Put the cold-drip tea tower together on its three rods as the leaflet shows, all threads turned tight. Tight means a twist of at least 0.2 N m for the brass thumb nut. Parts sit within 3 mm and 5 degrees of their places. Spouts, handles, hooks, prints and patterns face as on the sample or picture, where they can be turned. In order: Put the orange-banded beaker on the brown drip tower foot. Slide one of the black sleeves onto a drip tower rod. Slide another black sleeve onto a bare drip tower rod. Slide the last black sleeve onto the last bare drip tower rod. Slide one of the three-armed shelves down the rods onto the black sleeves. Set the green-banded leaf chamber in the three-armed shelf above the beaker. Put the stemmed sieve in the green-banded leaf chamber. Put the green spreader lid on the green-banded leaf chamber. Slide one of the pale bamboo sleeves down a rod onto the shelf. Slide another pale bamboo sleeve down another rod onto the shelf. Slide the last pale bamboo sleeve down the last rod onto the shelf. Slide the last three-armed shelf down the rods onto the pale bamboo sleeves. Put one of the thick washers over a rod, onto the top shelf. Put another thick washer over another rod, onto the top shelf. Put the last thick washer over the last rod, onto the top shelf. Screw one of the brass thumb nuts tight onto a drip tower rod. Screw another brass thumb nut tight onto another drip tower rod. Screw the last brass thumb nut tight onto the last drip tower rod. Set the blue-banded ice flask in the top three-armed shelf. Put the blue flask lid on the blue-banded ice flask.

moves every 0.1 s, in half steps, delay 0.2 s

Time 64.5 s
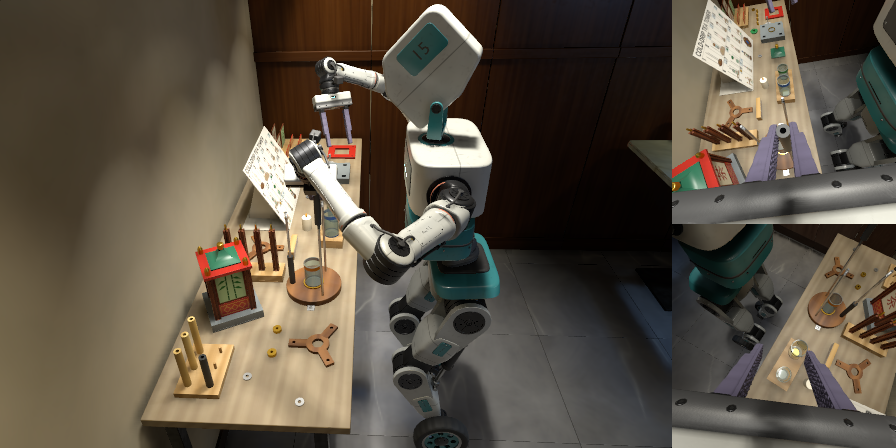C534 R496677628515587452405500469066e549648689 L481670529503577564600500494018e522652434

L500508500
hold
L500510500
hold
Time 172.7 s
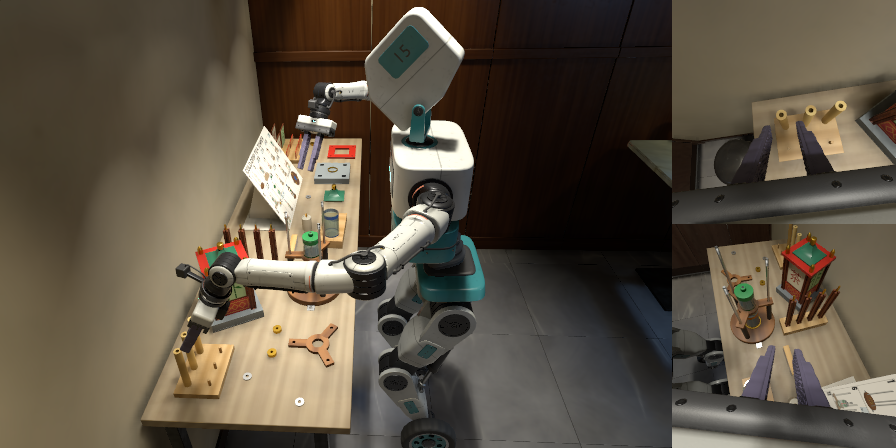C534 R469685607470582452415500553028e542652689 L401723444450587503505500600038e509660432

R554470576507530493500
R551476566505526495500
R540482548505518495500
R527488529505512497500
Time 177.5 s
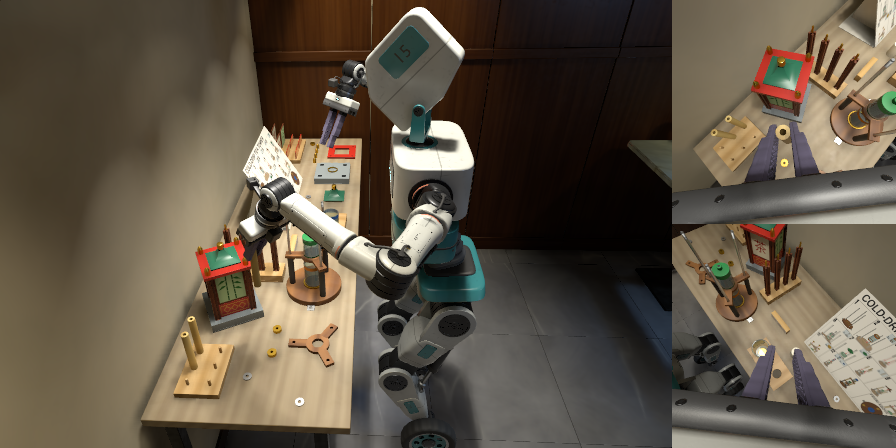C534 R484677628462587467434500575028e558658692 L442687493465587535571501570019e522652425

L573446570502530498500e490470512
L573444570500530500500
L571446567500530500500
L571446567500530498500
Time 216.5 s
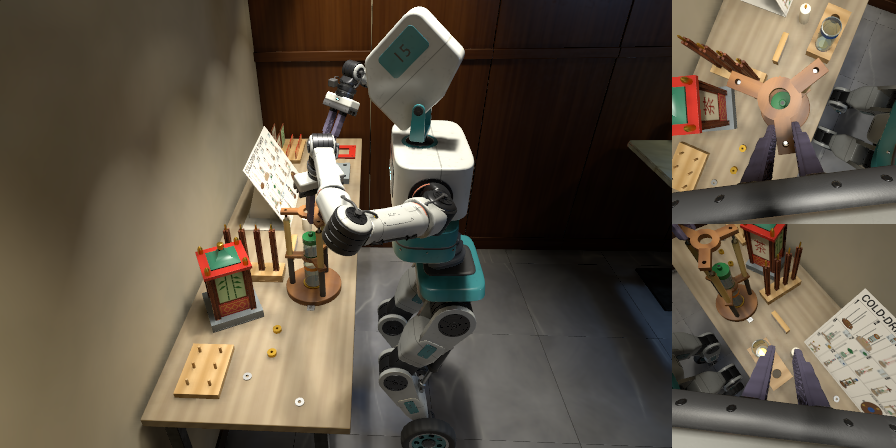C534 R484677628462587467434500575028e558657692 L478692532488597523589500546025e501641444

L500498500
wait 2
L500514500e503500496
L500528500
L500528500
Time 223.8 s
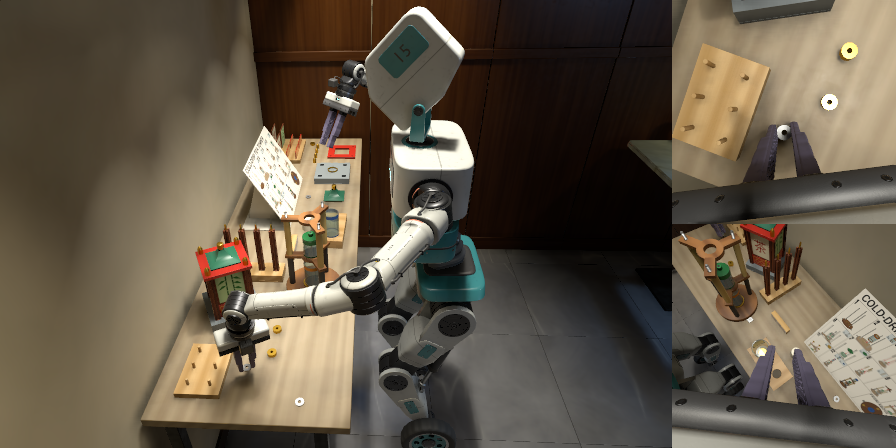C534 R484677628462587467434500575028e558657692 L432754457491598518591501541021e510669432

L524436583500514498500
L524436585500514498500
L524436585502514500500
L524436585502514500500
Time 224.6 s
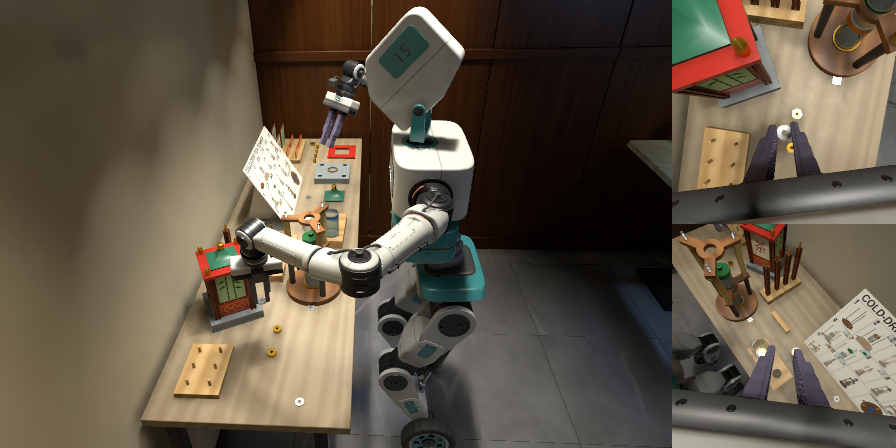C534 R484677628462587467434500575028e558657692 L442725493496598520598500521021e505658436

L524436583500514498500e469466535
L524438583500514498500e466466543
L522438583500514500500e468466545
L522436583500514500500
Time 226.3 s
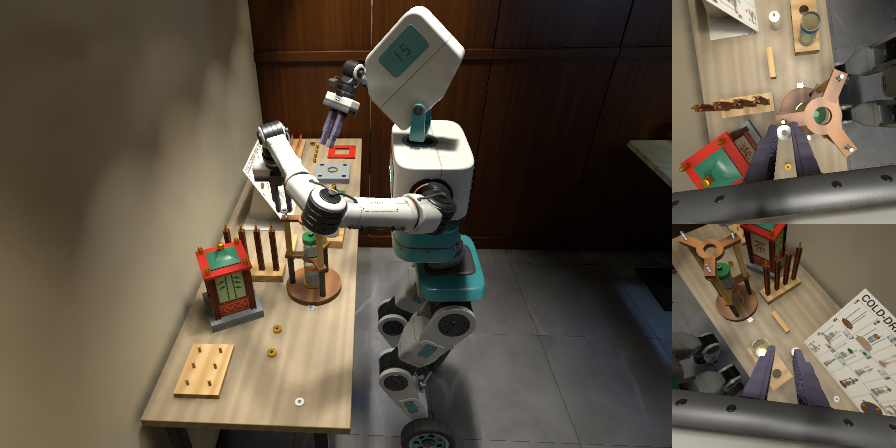C534 R484677628462587467434500575028e558657692 L455689541501598521600500495021e489640463

L500502510
L500504510
L501504508
L501504508
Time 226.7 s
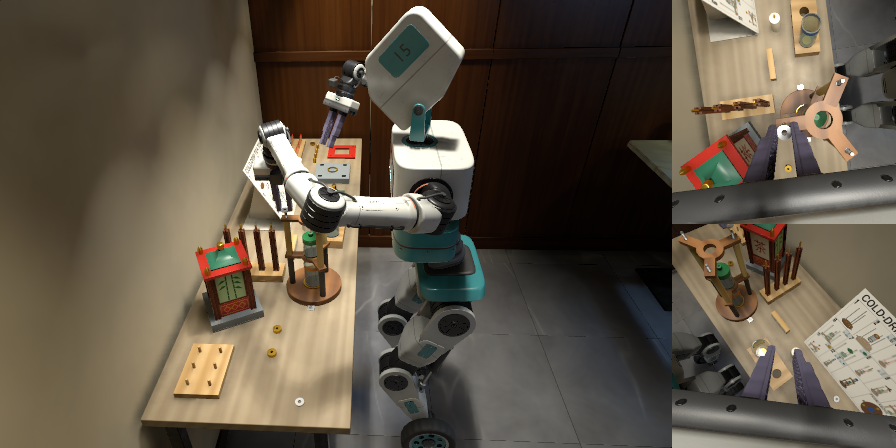C534 R484677628462587467434500575028e558657692 L455689544501598521600500495021e488640464

L501506506
L499508504
L500510502
L500510500
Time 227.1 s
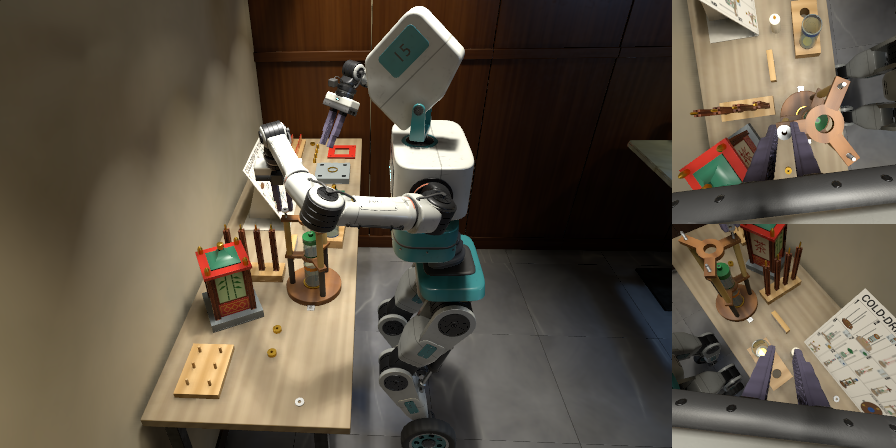C534 R484677628462587467434500575028e558657692 L455690545501598521600500495021e487640465

L502510500
L504510501
L504512499
L504512499
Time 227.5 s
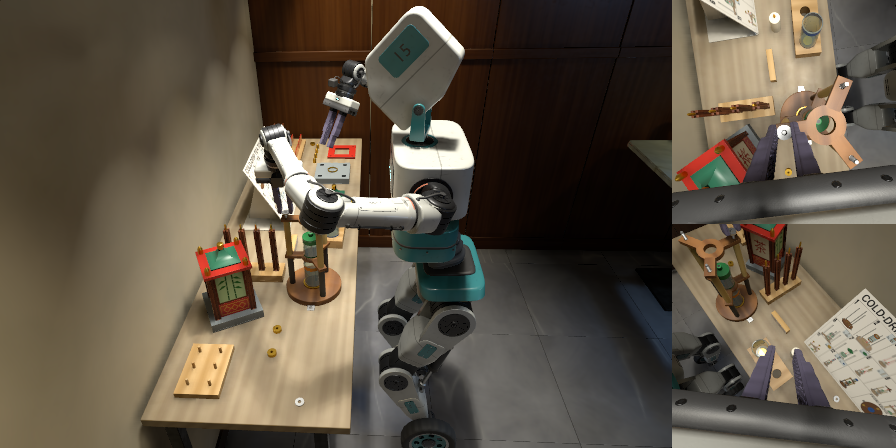C534 R484677628462587467434500575028e558657692 L456693545501598521600500495021e487641465

L504512499
L504512499
L504510499
hold
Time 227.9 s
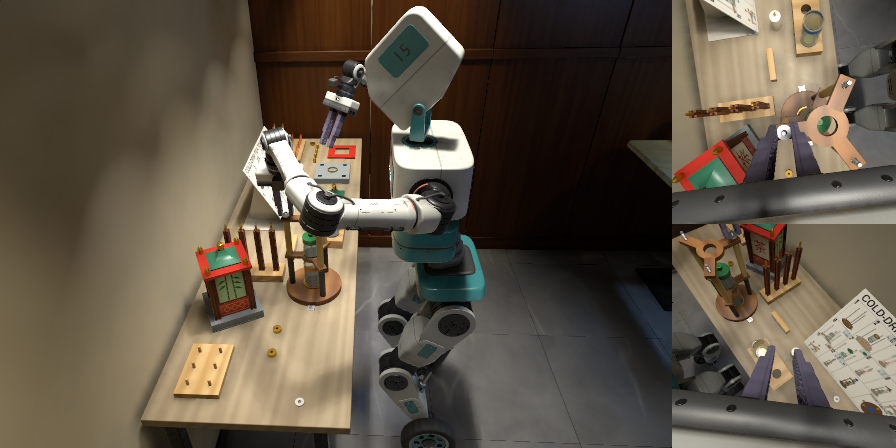C534 R484677628462587467434500575028e558657692 L456695545500598521600501495021e487642464

hold
hold
L500500500500500500500
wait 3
L500500500500500500510
L500500500500500500507
hold
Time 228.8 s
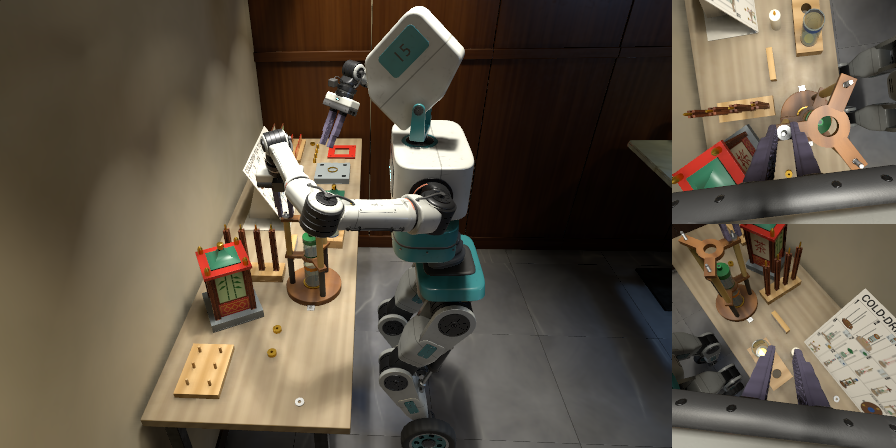C534 R484677628462587467434500575028e558657692 L456695545500598521600501495021e487643464

hold
hold
L496502501
L491502503498502498500
L491502503
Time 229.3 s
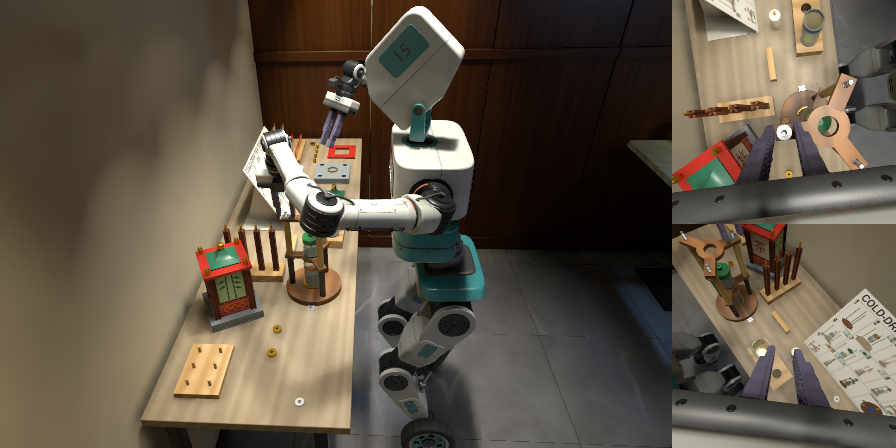C534 R484677628462587467434500575028e558657692 L455695545500598521600501495031e487643464

L498500502500500500508
L502500500
L504500499
L504500499
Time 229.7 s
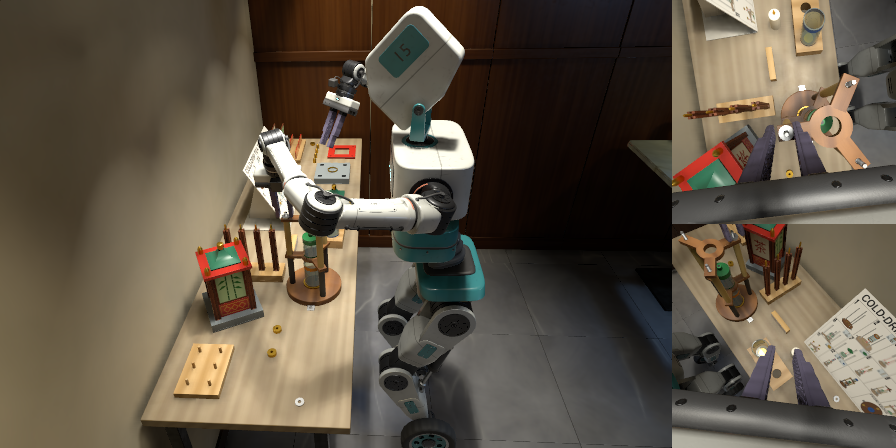C534 R484677628462587467434500575028e558657692 L455696545501598521600500494028e487643465

hold
hold
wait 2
L501484496
L499470494
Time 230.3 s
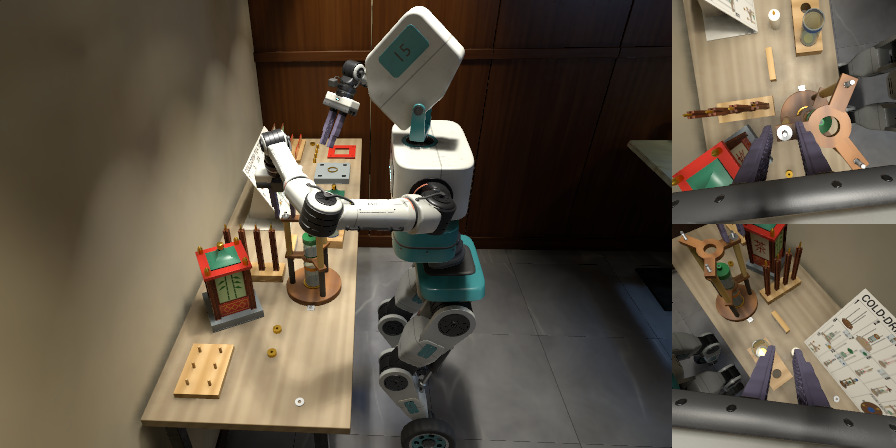C534 R484677628462587467434500575028e558657692 L455696545501598521600500494036e487643465

L499464492
L500468490498500500504
L502482478
L505502462498500500500
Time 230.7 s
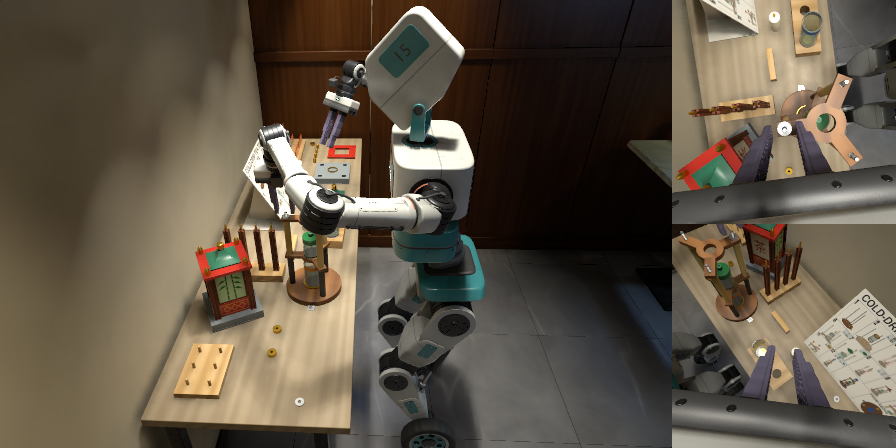C534 R484677628462587467434500575028e558657692 L455690544501598521600500494036e488640464

L507524438496500501500
L508544420
L509554412496500499500
L510556410494500499500
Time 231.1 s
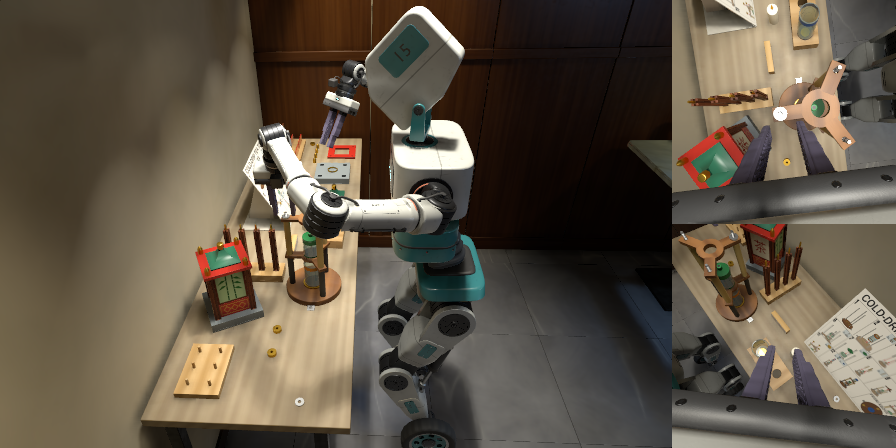C534 R484677628462587467434500575028e558657692 L456692533501598518600501494040e492643455

L512556411494500499500e541526440
L512556411494500499500e547522441
L512554409494500499500
L510554408494500501500
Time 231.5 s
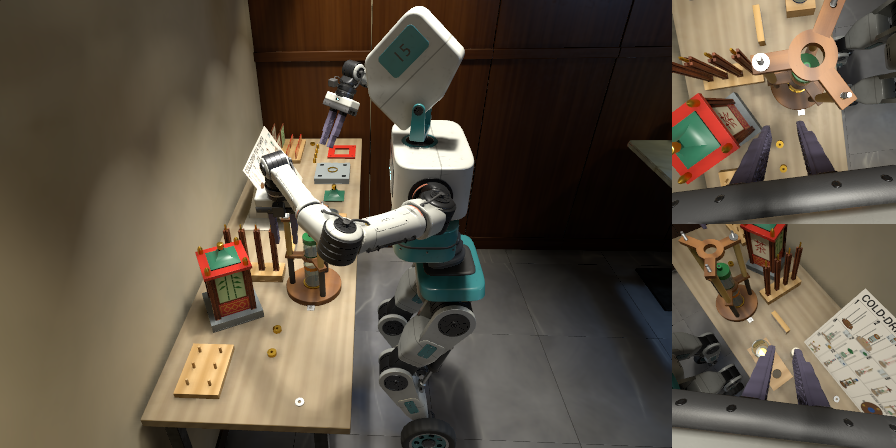C534 R484677628462586467434500575028e558657692 L459704514501599515600500494040e501650441

L510556410494500501500
L512556411494500499500
L510554410494500499500
L510556410494500501500
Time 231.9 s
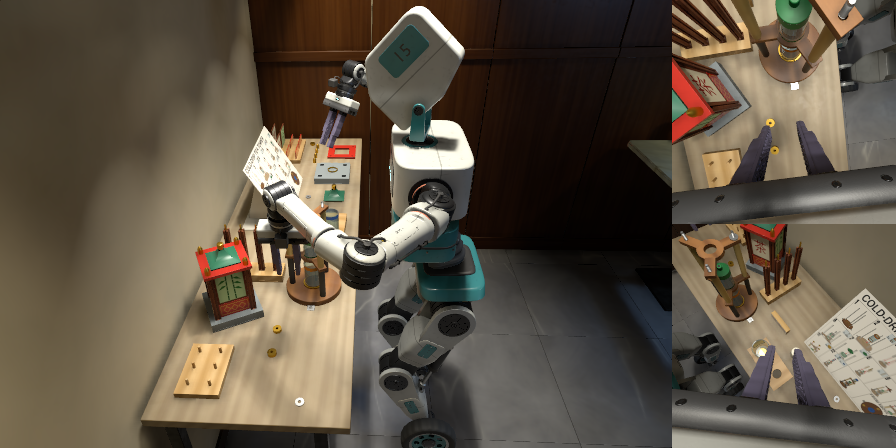C534 R484677628462586467434500575028e558657692 L461716494501599511600500494040e513656430

L510556408
L512554409494500499500
L510554410494500501500
L510556410494500501500
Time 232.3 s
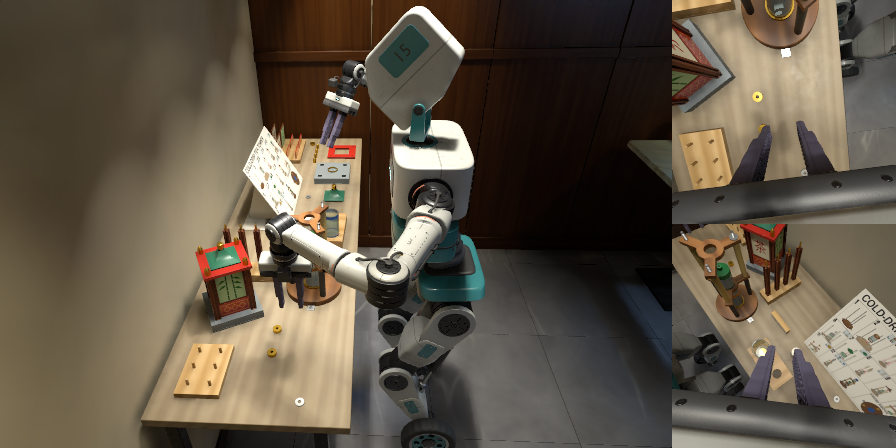C534 R484677628462587467434500575028e558657692 L463728474500600508600500494040e525661423

L512556409494500501500
L510554410
L510554410494500501500
L509554412
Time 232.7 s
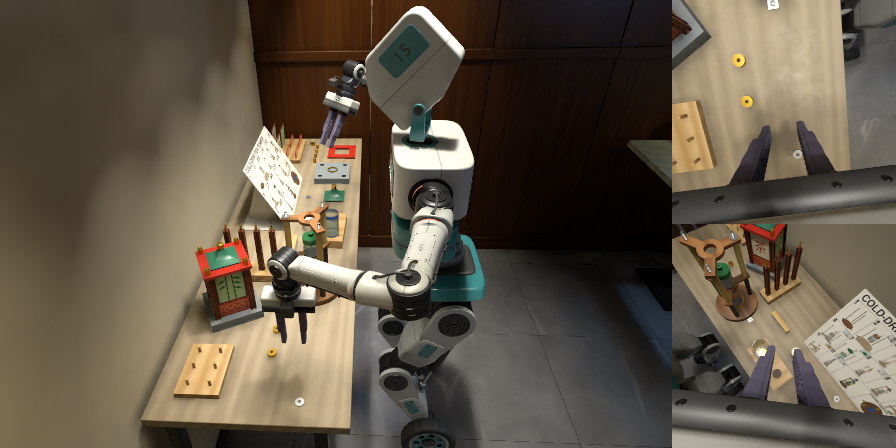C534 R484677628462587467434500575028e558657692 L466741454500600504600500494040e534664420

L509546422496500499500
L507538438496500499500
L505526460496500501500
L502514478
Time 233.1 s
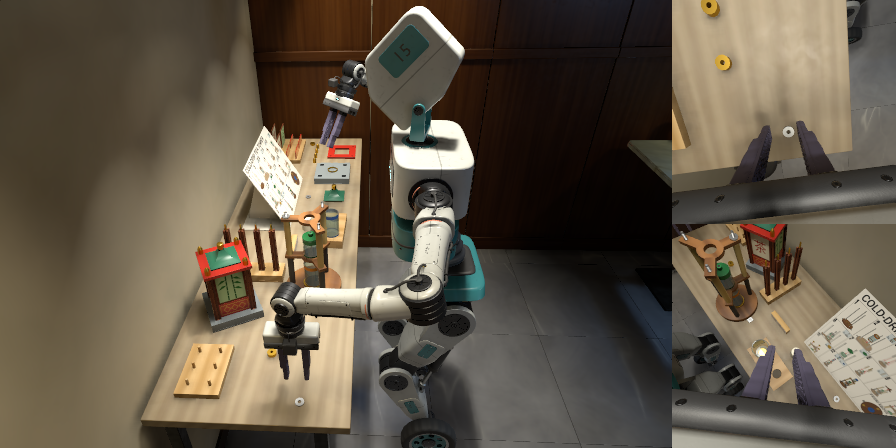C534 R484677628462587467434500575028e558657692 L468751436501600501600499494040e538665419

L502504490
hold
L500500500
hold
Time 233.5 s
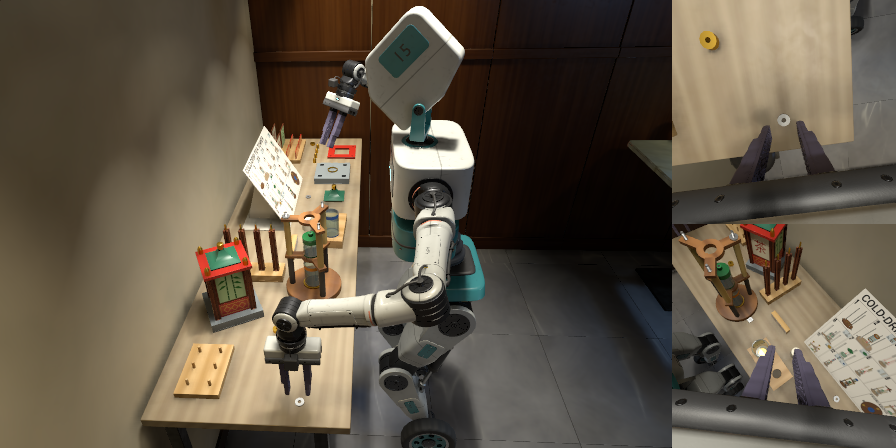C534 R484677628462587467434500575028e558657692 L469754432500600500600500494040e539666419

L500502500
L500516502
L500532502
L498546502500498500500
L500550502e481504503
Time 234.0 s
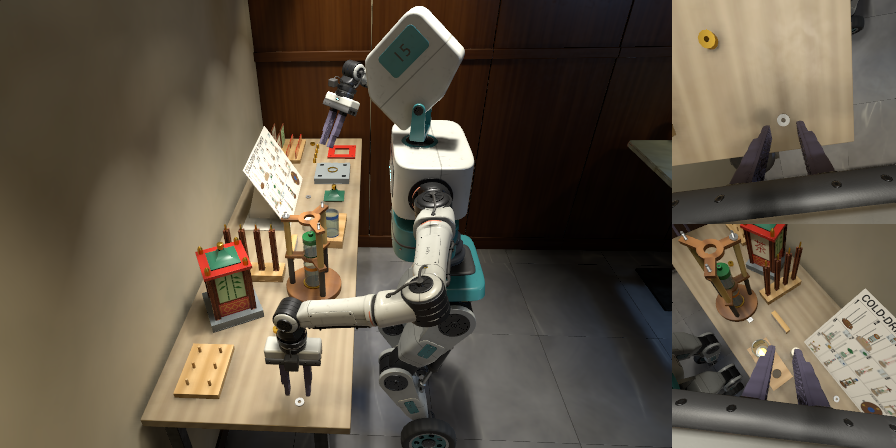C534 R484677628462587467434500575028e558657692 L469757432500600500600500494040e538666419

L500538502e485500504
L498520500
hold
hold
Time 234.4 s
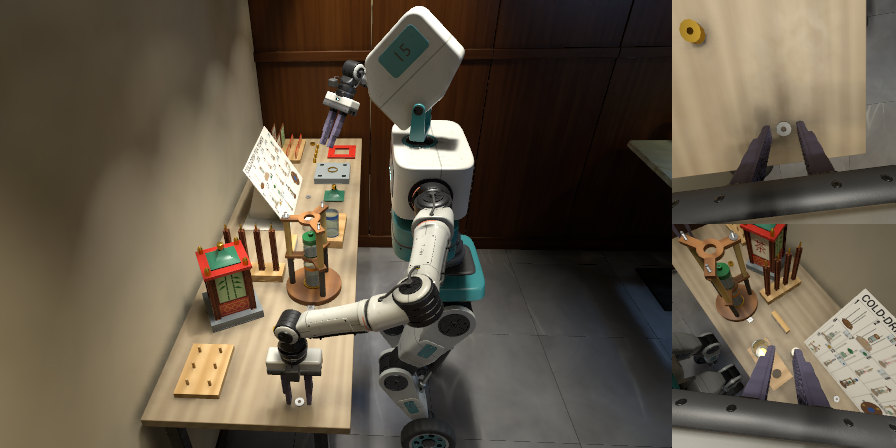C534 R484677628462587467434500575028e558657692 L468766432500600500600500495040e535667420

hold
L500500500500500500469
hold
hold
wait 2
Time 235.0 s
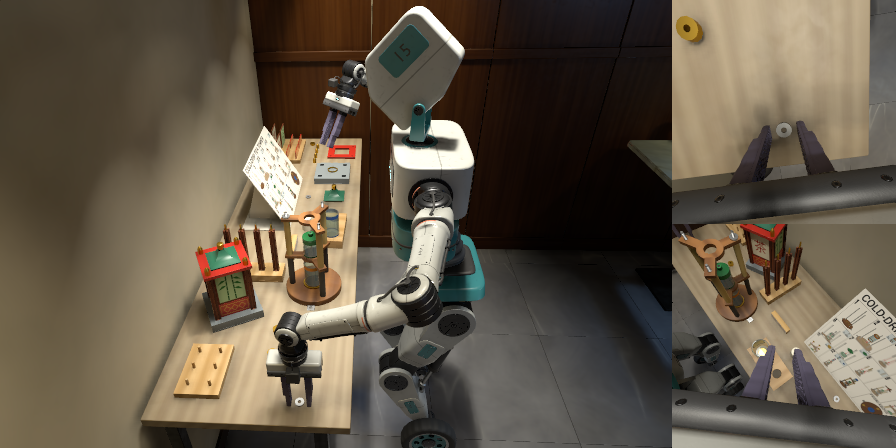C534 R484677628462587467434500575028e558657692 L468766432500600500600500495039e535667420

hold
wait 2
L500490500
L500476502
L501456504
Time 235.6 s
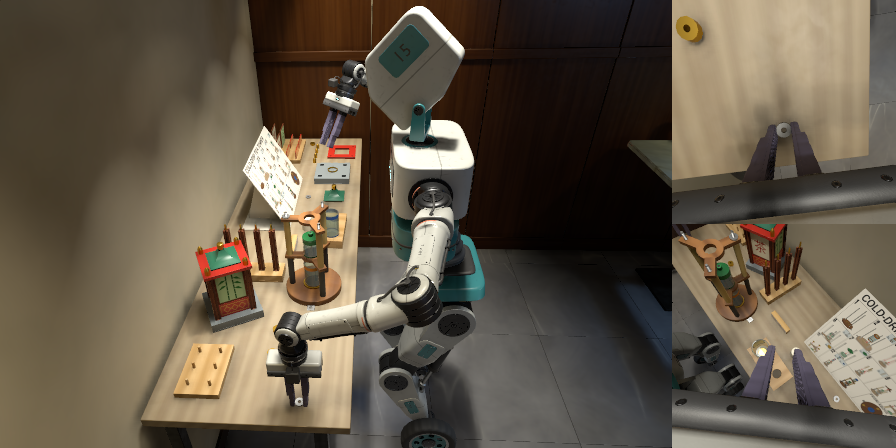C534 R484677628462587467434500575028e558657692 L468766432500600500600500495022e535667420

L503438507
L503420517
L503408527
L505408541
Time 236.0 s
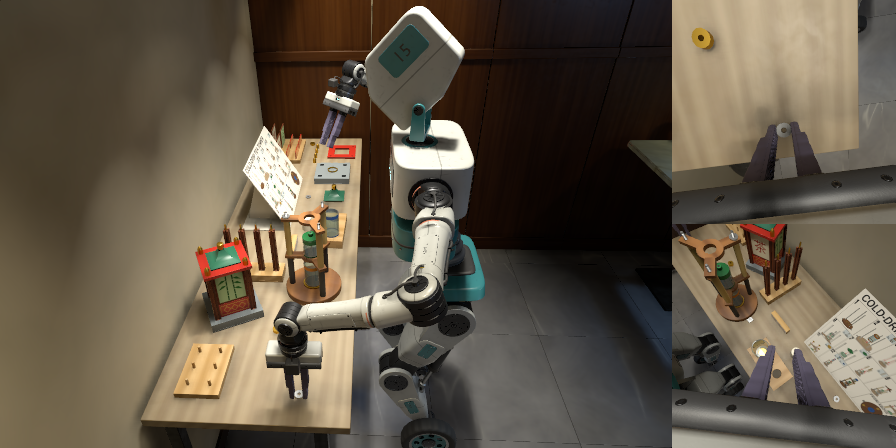C534 R484677628462587467434500575028e558657692 L469755433500600500600500495022e540665418

L508416556
L510426571
L511434579
L512442585
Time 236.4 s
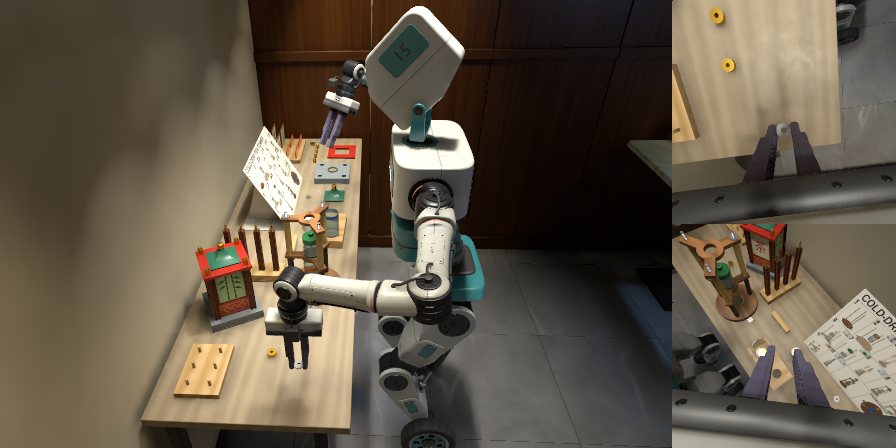C534 R484677628462587467434500575028e558657692 L470736444500600499600500495022e540663418

L513448590
L512450592e457482515
L512450592e450476518
L512450592
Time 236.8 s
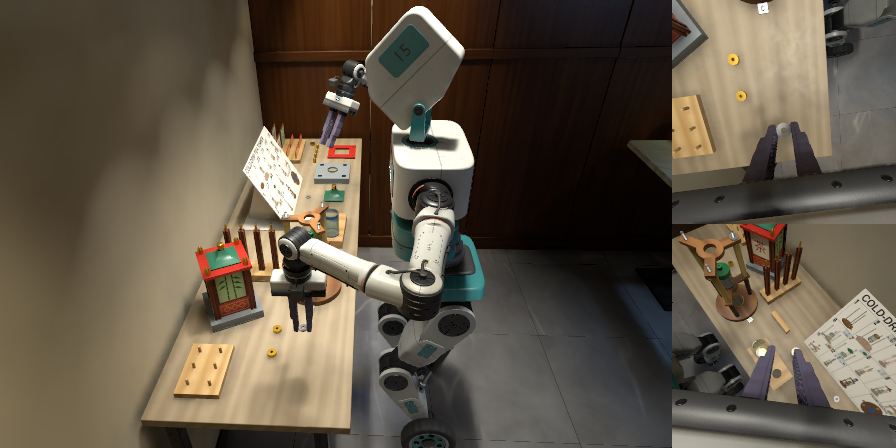C534 R484677628462587467434500575028e558657692 L472723463500600499600500495022e532661420

L512452592
L510452591
L512450592
L513450590e437462546
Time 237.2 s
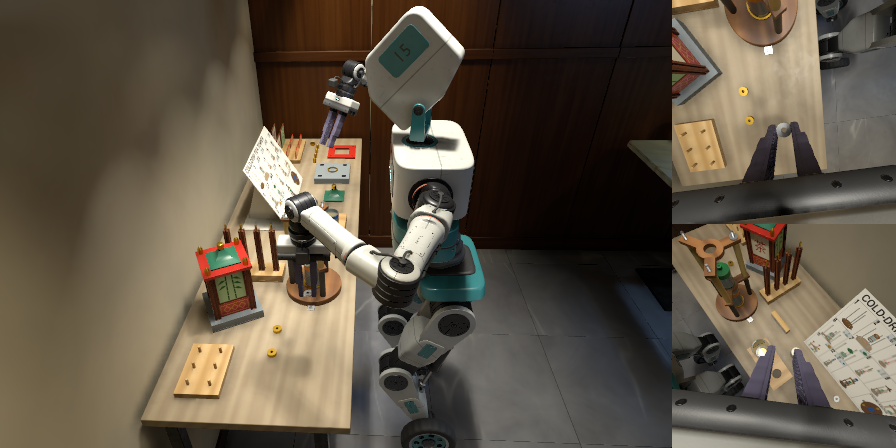C534 R484677628462587467434500575028e558657692 L475712483500600499600500495022e520655426

L512450592e438458552
L512450592e441458557
L511452589e445460561
L510454583e452460563
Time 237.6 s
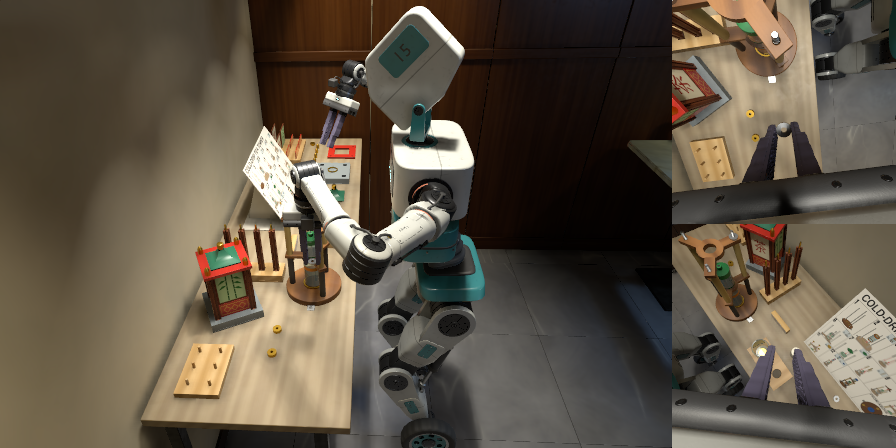C534 R484677628462587467434500575028e558657692 L478701503500600499600500495022e506646437

L509460575e461464558
L508470556
L506480538
L503488519
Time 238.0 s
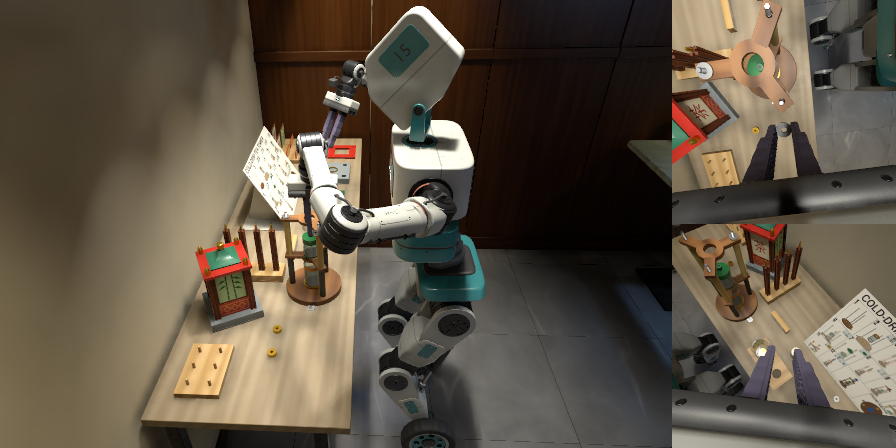C534 R484677628462587467434500575028e558657692 L480691520500600499600500495022e497639450

L501496508
hold
hold
hold
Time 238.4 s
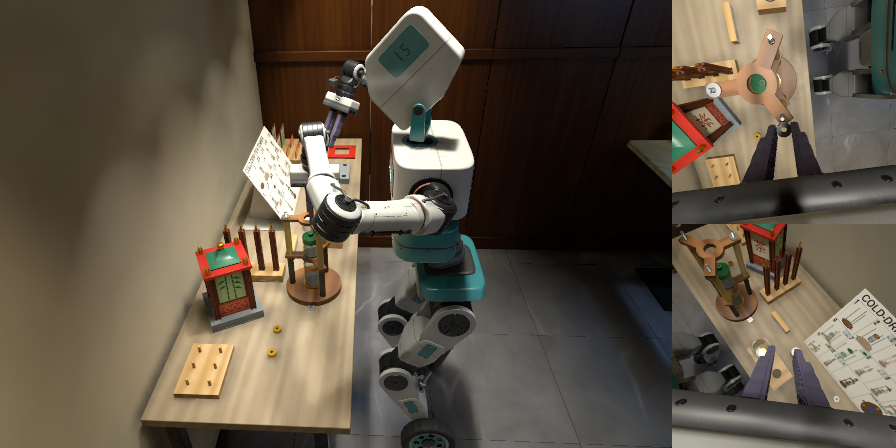C534 R484677628462587467434500575028e558657692 L481689524500600500600500495022e496637452

L500500502
L501500506
L501502508
L501502508
L501504508
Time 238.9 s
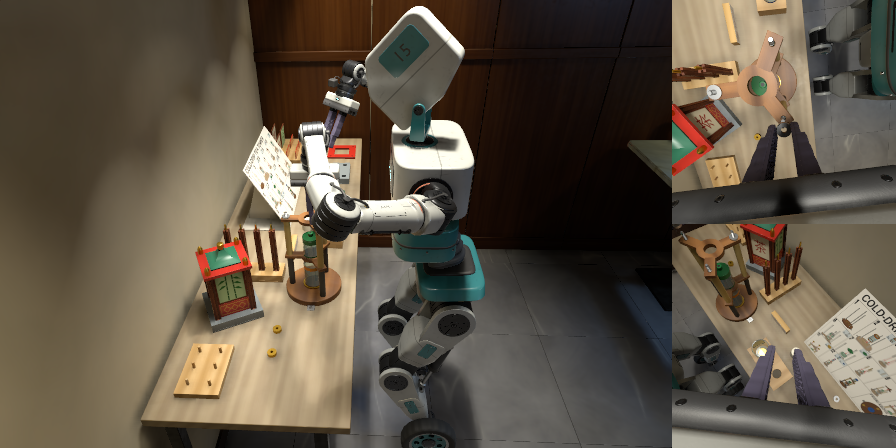C534 R484677628462587467434500575028e558657692 L481689525500600500600500495022e495637453

L501504508
L501504506500502500500
L501506504
L500508502
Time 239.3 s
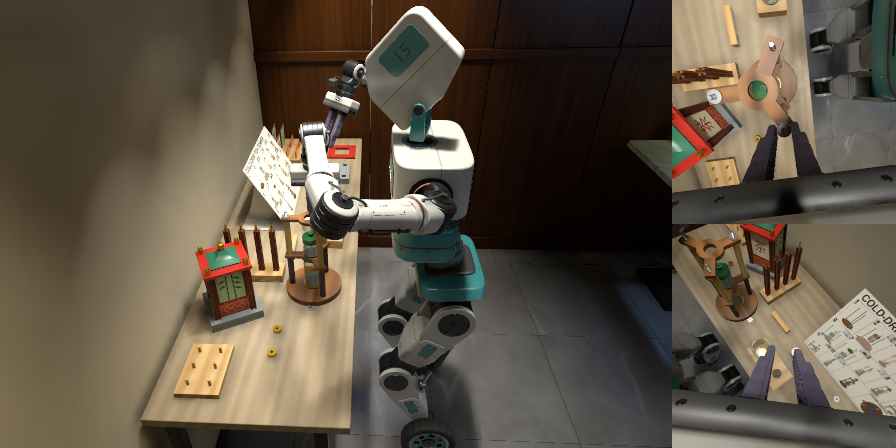C534 R484677628462587467434500575028e558657692 L481690527500600500600500495022e494637454

L500510502
L500510500
L500510500
L502510500
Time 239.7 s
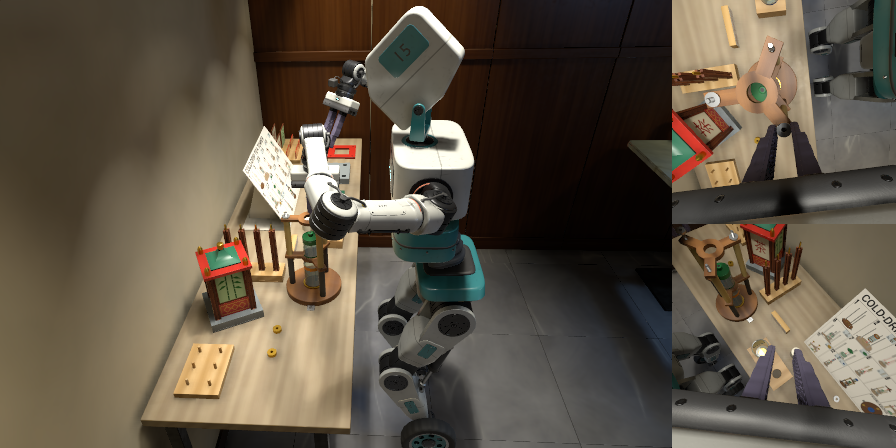C534 R484677628462587467434500575028e558657692 L481692527500600500600500494022e494638454

L504510499
L506510499
L506512499
L506514499
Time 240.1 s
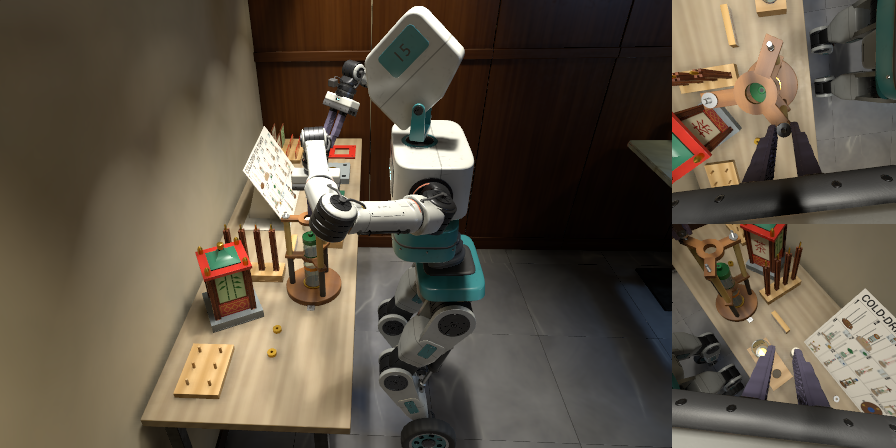C534 R484677628462587467434500575028e558657692 L481694527499600500600501494022e494639454

L506512499
hold
hold
hold
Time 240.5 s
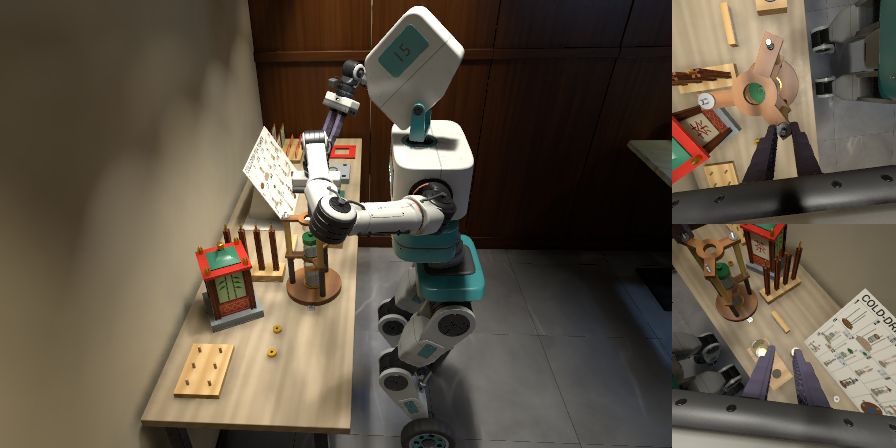C534 R484677628462587467434500575028e558657692 L481696527499600500600501494022e494640454

L500500500500500500500
hold
hold
hold
L502500500500500500510
L502500500500500500506
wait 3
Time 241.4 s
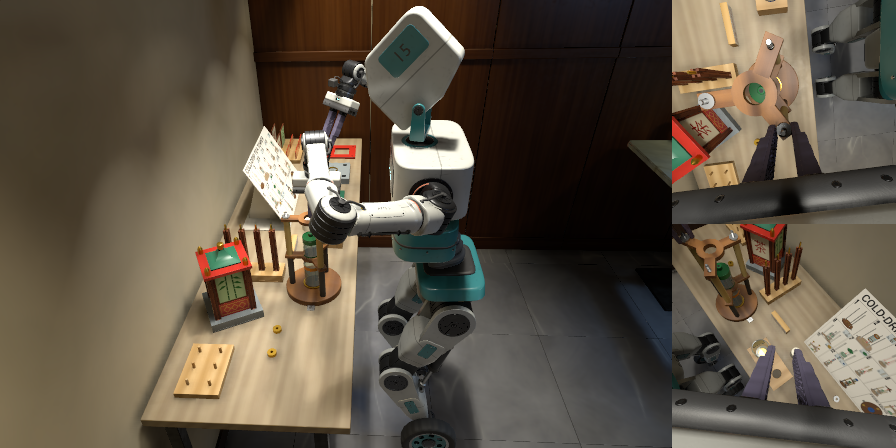C534 R484677628462587467434500575028e558657692 L481696527499600500600501495022e494640454

hold
L496500499
L492500499
L492502499498500498500
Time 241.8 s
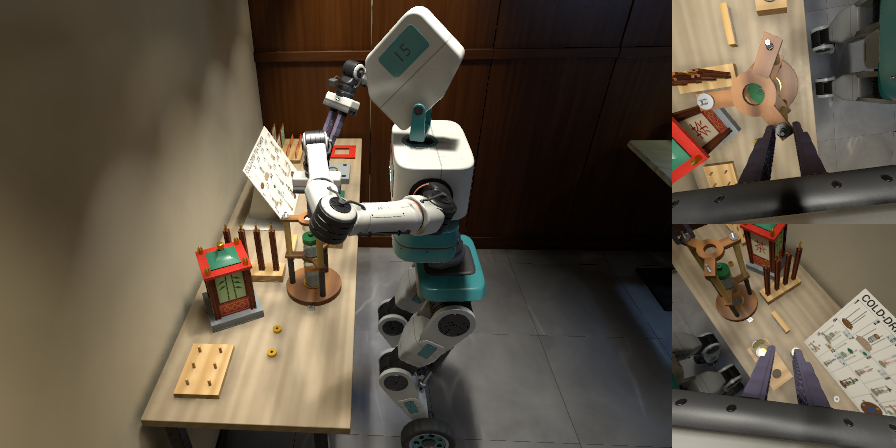C534 R484677628462587467434500575028e558657692 L481696527499600500600501494028e494640454

L494502499
L498500502500500500508
L502500500
L504500501
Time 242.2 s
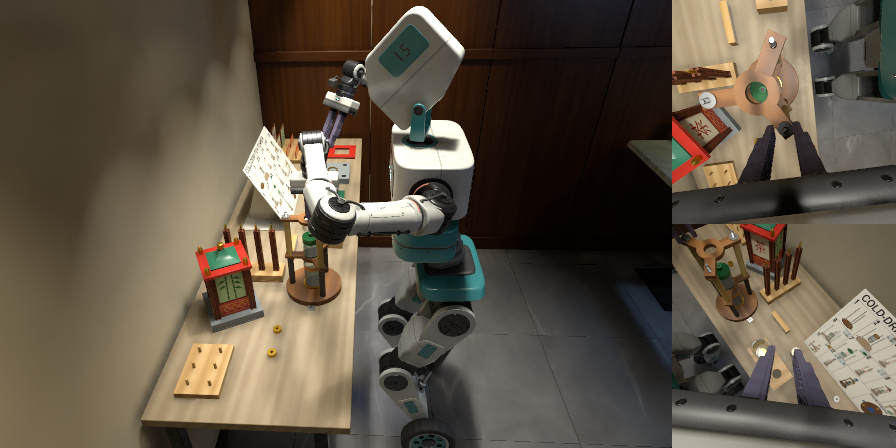C534 R484677628462587467434500575028e558657692 L480696527500600499600500494028e493640454

hold
hold
hold
hold
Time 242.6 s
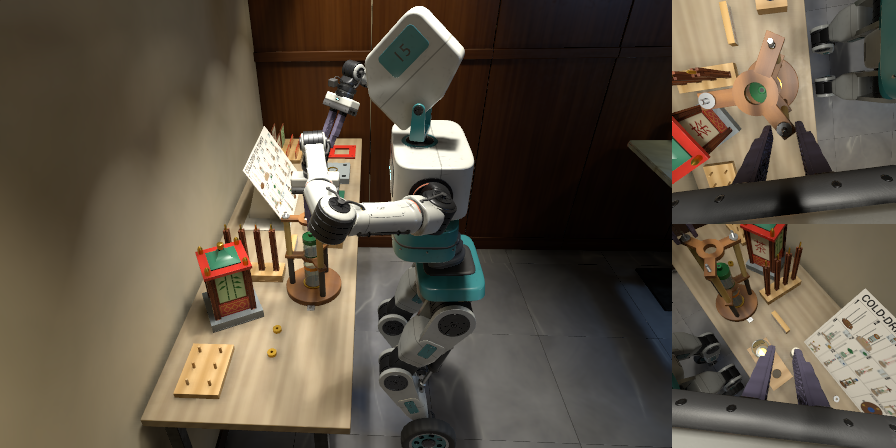C534 R484677628462587467434500575028e558657692 L480696527500600500600500494036e493640454

R496512510500496498512 L500484500
R492526521501492496500 L500468500
R485546538503488496500 L500464500
R481562551505482495500 L500464498502496498500
R479570559507480495500 L499458492510490500500
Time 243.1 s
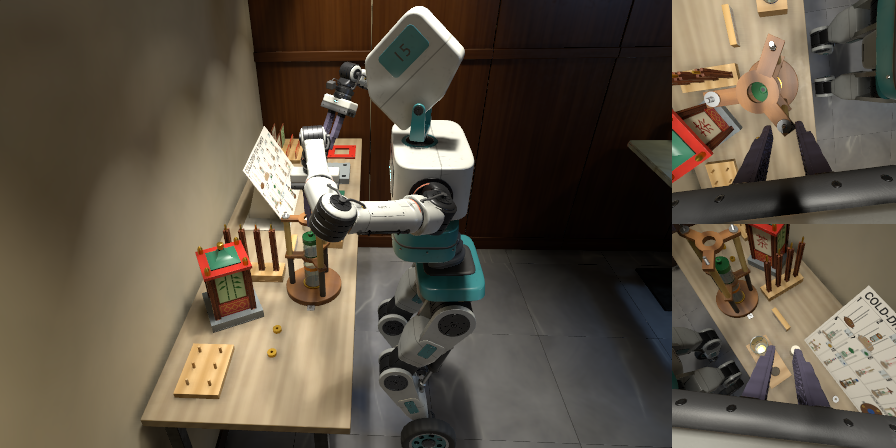C534 R482683632466588466429500571028e560659692 L480691527500600500600500494036e494638455

R477574563507478495500 L498454479516486501500
R477576563509478495500 L496462451520480501500
R475576563509478495500 L495472426522476500500
R477574561509478495500 L493484411524476502500
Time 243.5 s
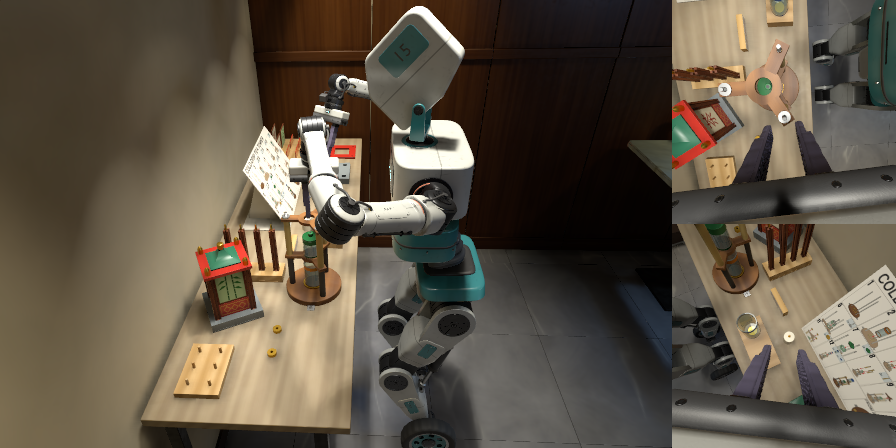C534 R477699646476590465419501558040e561661693 L480682522499599511600501505036e500639446

R477576563509478495500 L492492405522478502500e594542413
R476576565509478497500 L493494403522478504500
R476576565511478498500 L491492403521476506500
R475576563511478498500 L491494401521476506500
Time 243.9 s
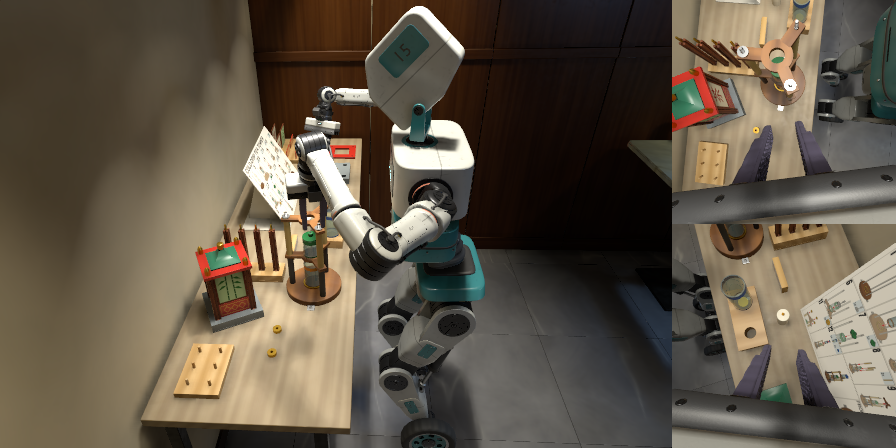C534 R472716660485593467410501544040e556661692 L478679501493596528597500523036e521648427

R475576565511478498500 L491494403521476506500
R476576565511478498500e453500490 L491494413517480507500
R476576565511476498500e449500489 L494494428513482506500
R475576565510476500500e446504486 L494496450509488506500
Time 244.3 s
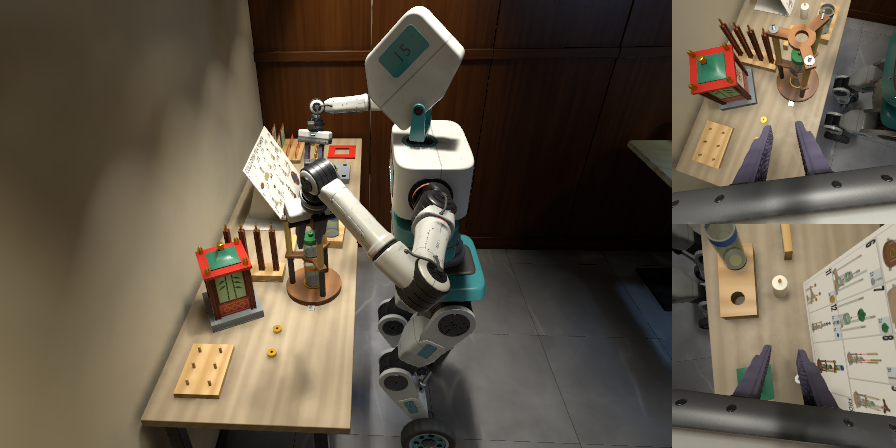C534 R467733674493595471404501528040e547662691 L477678481482589541592500539036e541658418

R477574563510478500500 L497498471506494503500
R478566555508482499500 L498500487502496500500
R482554546508484501500
R487536530506490501500
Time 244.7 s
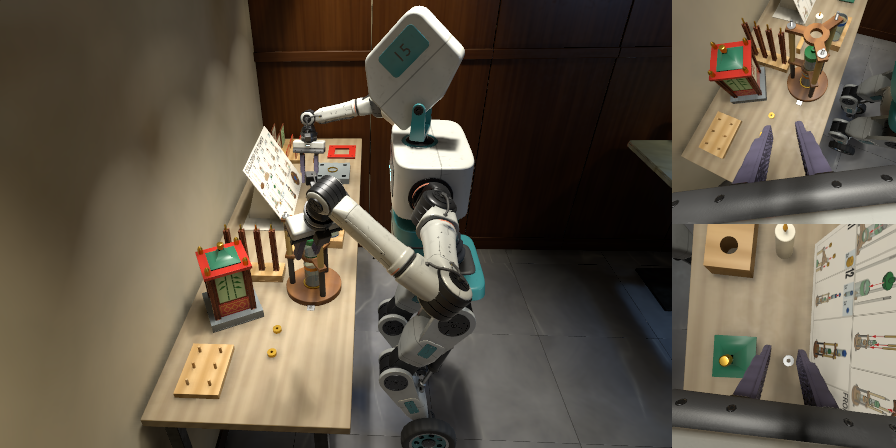C534 R462749687498597476401501511040e534664687 L476677473477587545589500545036e548661417

R493520517504494501500
R497508508
hold
hold
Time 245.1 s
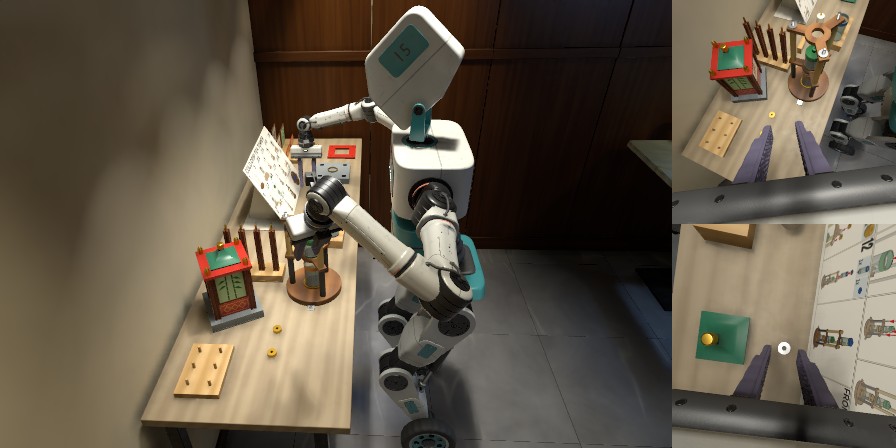C534 R460754692499598479400500505040e530666685 L476677473477587544589500545036e548660417

hold
R500516498
R499532494
R500546490
R500550490502500500500
